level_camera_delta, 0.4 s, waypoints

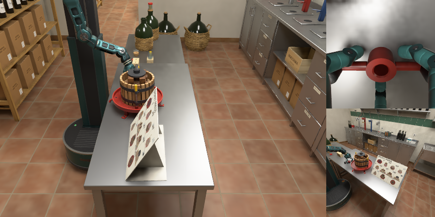R -216 962 1705, 0 100 0, -84 0 55, 58, tips 0 -37 152, 33 19 153, -32 19 152. Base. Camera 982, 1 57 82, 100 -2 0

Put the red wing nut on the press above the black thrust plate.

R499500499501500501473t500515501i487493500m512493501 B500500500
